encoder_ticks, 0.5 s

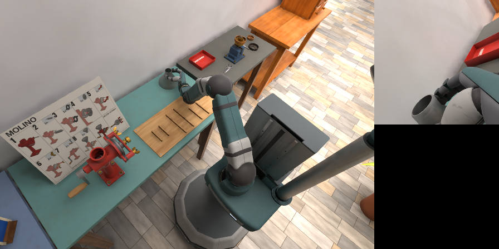R joints 107 49 102 -52 84, -111 -701 70, 35 -92 -18, -93 -36 0, 40, tips 15 19 124, 21 71 125, 4 77 125. Torso joints 472. Base. Camera 463 49 944, -41 -38 -83, -77 63 9
3260,2604,3203,1451,3001,40,15,19,124,21,71,125,4,77,125,472,0,0,2048

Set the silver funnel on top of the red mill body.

3250,2490,3265,1428,2886,25,17,41,119,20,56,121,4,70,124,472,0,0,2048
